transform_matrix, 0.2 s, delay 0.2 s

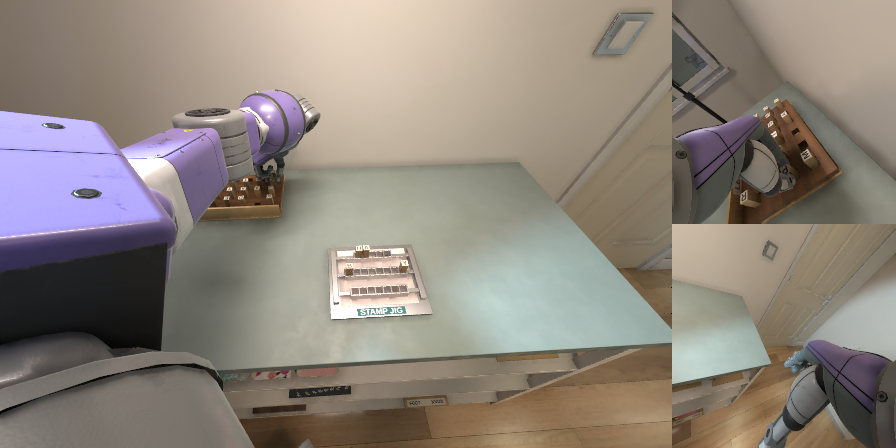R 440 -261 317, 0 0 -100, 100 0 0, 96, tips 15 -12 123, 21 106 124, 4 106 125, -13 107 122. L 437 630 49, 0 0 -100, 76 -65 0, 3, tips 15 -34 125, 16 -59 126, 7 -43 74, -10 -40 66. Base. Head 46 47. Camera 144 57 525, 47 49 -74, 72 -69 0
right matrix: 0.000 1.000 0.000 0.440 1.000 0.000 0.001 -0.261 0.001 0.000 -1.000 0.317; gripper: 0.096; thumb: 0.015 -0.012 0.123; index: 0.021 0.106 0.124; middle: 0.004 0.106 0.125; ring: -0.013 0.107 0.122
left matrix: 0.649 0.761 0.002 0.437 0.761 -0.649 -0.001 0.630 0.000 0.002 -1.000 0.049; gripper: 0.003; thumb: 0.015 -0.034 0.125; index: 0.016 -0.059 0.126; middle: 0.007 -0.043 0.074; ring: -0.010 -0.040 0.066
base: 0.000 0.000 0.000
head: 0.804 0.828

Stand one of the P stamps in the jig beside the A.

left matrix: 0.649 0.761 0.002 0.437 0.761 -0.649 -0.001 0.629 0.000 0.002 -1.000 0.072; gripper: 0.000; thumb: 0.016 -0.043 0.121; index: 0.017 -0.050 0.123; middle: 0.007 -0.044 0.068; ring: -0.010 -0.040 0.060
head: 0.802 0.828
